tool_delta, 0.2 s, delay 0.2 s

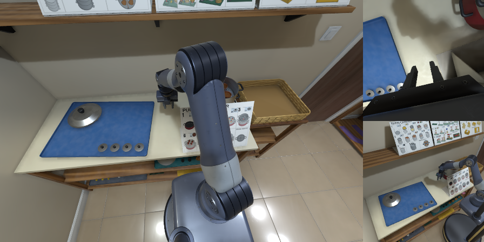R -75 603 539, 0 99 12, 100 -1 5, 34. Base. Head -6 54. Camera 1593, 0 81 58, 100 0 0

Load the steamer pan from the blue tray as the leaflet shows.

R463404525504505479500 B500500500 E500500
